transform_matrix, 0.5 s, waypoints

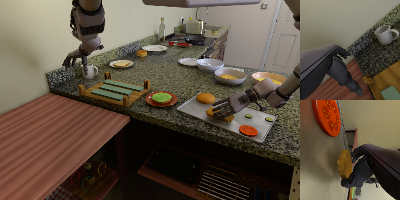R 116 -321 34, 71 29 -64, -30 95 10, 66, tips 15 7 124, 24 90 125, 5 85 125, -14 82 122, -35 82 109. L 734 152 163, 18 14 -97, -87 -45 -22, 96, tips 15 12 123, 26 -105 124, 5 -106 125, -16 -106 122, -40 -102 103. Base. Camera -383 378 530, 75 -47 -47, -53 -85 -1
right matrix: -0.636 -0.298 0.711 0.116 -0.121 0.949 0.290 -0.321 -0.762 0.099 -0.640 0.034; gripper: 0.066; thumb: 0.015 0.007 0.124; index: 0.024 0.090 0.125; middle: 0.005 0.085 0.125; ring: -0.014 0.082 0.122; little: -0.035 0.082 0.109
left matrix: 0.466 -0.866 0.178 0.734 -0.884 -0.447 0.140 0.152 -0.041 -0.222 -0.974 0.163; gripper: 0.096; thumb: 0.015 0.012 0.123; index: 0.026 -0.105 0.124; middle: 0.005 -0.106 0.125; ring: -0.016 -0.106 0.122; little: -0.040 -0.102 0.103
base: 0.000 0.000 0.000

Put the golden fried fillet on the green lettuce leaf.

right matrix: -0.637 -0.299 0.711 0.116 -0.121 0.949 0.290 -0.321 -0.761 0.099 -0.641 0.055; gripper: 0.050; thumb: 0.015 0.014 0.124; index: 0.023 0.083 0.125; middle: 0.005 0.084 0.125; ring: -0.014 0.081 0.122
left matrix: 0.466 -0.866 0.178 0.734 -0.884 -0.447 0.140 0.152 -0.041 -0.223 -0.974 0.163
